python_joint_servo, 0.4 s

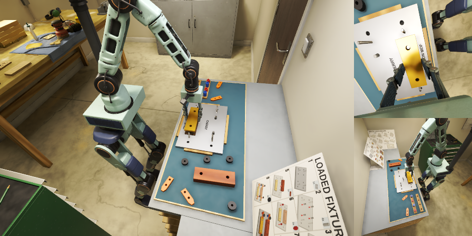R joints -14 22 -5 127 3 31 -83, 400 67 78, 0 0 -100, -100 0 0, 55. Torso joints 402. Base. Camera 549 -608 786, -23 66 -72, 96 25 -8
arm.servo_j([-0.251, 0.378, -0.081, 2.219, 0.056, 0.545, -1.444])
arm.gripper.move(0.055)
torso.move(0.402)
base.move(0.000, 0.000, 0.000)

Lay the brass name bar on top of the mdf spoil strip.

arm.servo_j([-0.249, 0.389, -0.079, 2.218, 0.057, 0.536, -1.442])
arm.gripper.move(0.048)
